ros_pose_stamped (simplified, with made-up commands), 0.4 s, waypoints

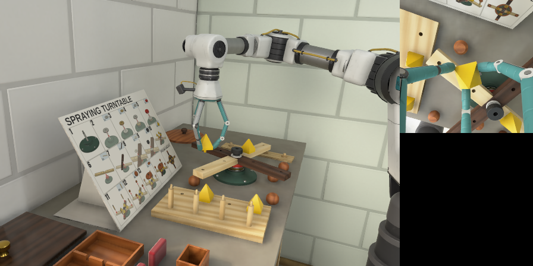R 559 -133 931, 0 0 -100, -34 -94 0, 41, tips 0 -27 199, 23 13 199, -23 13 199. Base. Camera 425 806 1270, 15 -94 -30, -98 -18 5
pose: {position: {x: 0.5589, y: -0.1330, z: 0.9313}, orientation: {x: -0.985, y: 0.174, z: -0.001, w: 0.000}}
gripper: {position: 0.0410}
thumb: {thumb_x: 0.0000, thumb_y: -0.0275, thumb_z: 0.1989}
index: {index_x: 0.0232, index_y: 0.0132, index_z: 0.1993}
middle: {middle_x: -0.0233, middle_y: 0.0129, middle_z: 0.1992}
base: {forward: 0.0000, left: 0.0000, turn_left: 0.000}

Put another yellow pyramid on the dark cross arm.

pose: {position: {x: 0.5325, y: -0.2073, z: 0.9334}, orientation: {x: -1.000, y: -0.008, z: 0.001, w: 0.000}}
gripper: {position: 0.0262}
thumb: {thumb_x: 0.0000, thumb_y: -0.0198, thumb_z: 0.1972}
index: {index_x: 0.0152, index_y: 0.0052, index_z: 0.1963}
middle: {middle_x: -0.0144, middle_y: 0.0069, middle_z: 0.1966}
base: {forward: 0.0000, left: -0.0001, turn_left: 0.000}
